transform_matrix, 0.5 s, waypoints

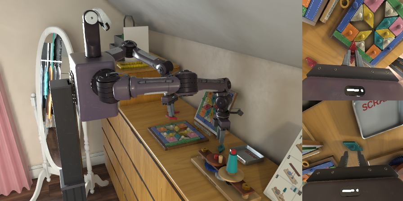R 623 -221 1091, -1 0 -100, -27 -96 0, 28. L 506 112 1117, 8 -11 -99, -83 -55 -1, 13. Base. Camera -130 -1228 1759, 33 88 -35, 93 -36 -2
right matrix: 0.963 -0.268 -0.009 0.623 -0.268 -0.963 0.003 -0.221 -0.009 0.000 -1.000 1.091; gripper: 0.028
left matrix: 0.547 -0.833 0.080 0.506 -0.826 -0.553 -0.107 0.112 0.134 -0.008 -0.991 1.117; gripper: 0.013
base: 0.000 0.000 0.000

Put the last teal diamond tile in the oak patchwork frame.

right matrix: 0.951 -0.310 -0.001 0.632 -0.310 -0.951 0.003 -0.227 -0.002 -0.003 -1.000 1.075
left matrix: 0.409 -0.911 0.061 0.470 -0.902 -0.413 -0.127 0.045 0.141 -0.003 -0.990 1.095; gripper: 0.000
